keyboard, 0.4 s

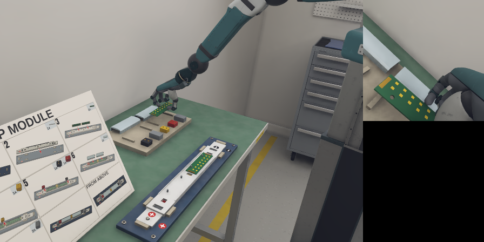R -19 548 1240, -1 100 -2, -88 0 47, 18, tips 17 25 106, 17 72 107, 6 45 63. Base. Camera 606, 4 43 90, 100 -9 0

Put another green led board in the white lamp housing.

> d10 r2 s6 i2 q5 l4 x15
